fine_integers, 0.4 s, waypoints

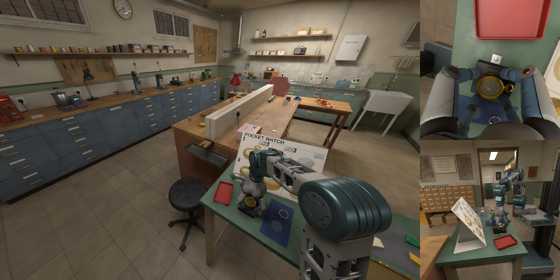R 461 329 53, 0 0 -100, 90 -44 0, 65, tips 0 -42 157, 42 0 158, 0 42 157, -42 0 157. Base. Camera 10 219 658, 67 53 -52, 62 -78 0
46117,32883,5269,-26596,-16677,-40,6513,0,-4224,15739,4191,0,15760,0,4189,15746,-4168,0,15729,0,0,0

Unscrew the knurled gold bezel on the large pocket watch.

46139,32822,5231,-31082,-4370,-18,6553,0,-4276,15737,4251,0,15754,0,4197,15740,-4165,0,15735,30,0,1
